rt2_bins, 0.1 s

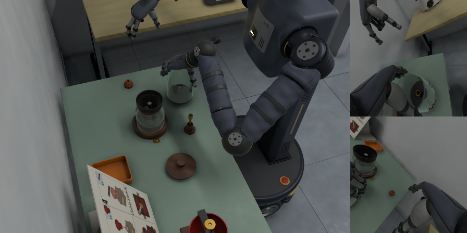R 470 -239 212, 0 0 -100, 97 26 0, 96, tips 15 -12 123, 24 106 124, 7 107 125, -10 40 66, -21 39 60. L 384 -60 109, 0 0 -100, -58 82 0, 96, tips 15 16 121, 21 -109 123, 4 -108 124, -13 -109 120, -28 -104 102. Camera 725 893 1107, -20 -60 -77, -95 31 1

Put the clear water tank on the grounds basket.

0 128 128 128 128 128 128 0 128 128 128 128 128 128 128 128 128 128 128 128 128 128 128 128 128 128 128 128 128 15 128 122 129 128 131 128 128 132 128 128 131 128 128 128 129
